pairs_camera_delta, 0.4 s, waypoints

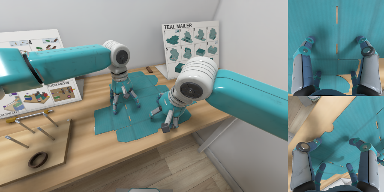R 77 65 399, -14 47 87, -33 -85 41, 90, tips 0 -53 123, 50 0 123, 0 50 123, -50 0 123. L -89 23 471, 0 73 69, -41 63 -66, 126, tips 0 71 123, 70 0 123, 0 -70 123, -71 0 123. Base. Head 1 43. Camera 1170, 0 -73 -68

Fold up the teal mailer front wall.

R: position x=-4 y=-6 z=+10 rotation rx=+0.4 ry=+0.2 rz=+0.6 grip=-10 thumb thumb_x=+0 thumb_y=+6 thumb_z=+1 index index_x=+1 index_y=+0 index_z=+0 middle middle_x=+0 middle_y=+1 middle_z=+0 ring ring_x=-1 ring_y=+0 ring_z=+0 | L: position x=-2 y=+11 z=+8 rotation rx=-0.2 ry=-0.3 rz=+0.2 grip=-14 thumb thumb_x=+0 thumb_y=-9 thumb_z=+2 index index_x=-5 index_y=+0 index_z=+2 middle middle_x=+0 middle_y=-1 middle_z=+0 ring ring_x=+4 ring_y=+0 ring_z=+2 | base forward=+0 left=+0 turn_left=+0.0 | head pan=-0.1 tilt=+0.0
